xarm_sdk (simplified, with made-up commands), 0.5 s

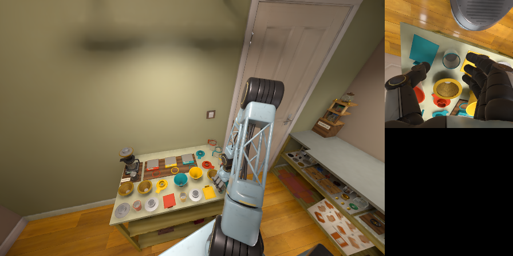R 396 -298 101, 0 0 -100, 1 100 0, 81, tips 0 -57 176, 30 47 178, 0 47 178, -30 47 178. Base. Camera 18 163 1000, 73 -38 -58, -46 -89 0
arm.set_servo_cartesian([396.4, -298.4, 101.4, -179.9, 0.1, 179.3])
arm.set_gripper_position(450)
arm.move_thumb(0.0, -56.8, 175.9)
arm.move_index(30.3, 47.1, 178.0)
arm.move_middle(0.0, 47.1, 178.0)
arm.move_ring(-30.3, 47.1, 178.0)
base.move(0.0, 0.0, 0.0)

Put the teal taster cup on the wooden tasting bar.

arm.set_servo_cartesian([396.2, -288.2, 87.2, -179.9, 0.1, 179.4])
arm.set_gripper_position(351)
arm.move_thumb(0.0, -47.9, 176.0)
arm.move_index(30.3, 43.0, 178.0)
arm.move_middle(0.0, 43.0, 178.0)
arm.move_ring(-30.3, 43.0, 178.0)
base.move(0.1, 0.0, 0.0)
